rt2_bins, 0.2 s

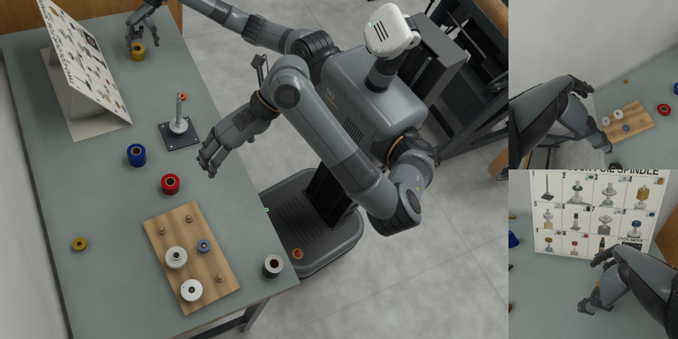R 412 -671 866, 11 53 -84, 96 -28 -6, 50, tips 17 1 124, 28 91 125, 6 44 75, -13 40 66. L 534 13 1235, 0 0 -100, -100 0 0, 96, tips 17 13 122, 29 -106 123, 6 -107 125, -18 -107 121. Base. Camera 870 414 2058, -38 -35 -86, -82 55 14

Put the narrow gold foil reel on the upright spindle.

0 122 94 128 128 127 119 123 128 128 128 128 128 128 128 128 128 128 128 128 128 128 128 128 128 128 0 128 128 128 128 128 128 128 128 128 128 128 128 128 128 128
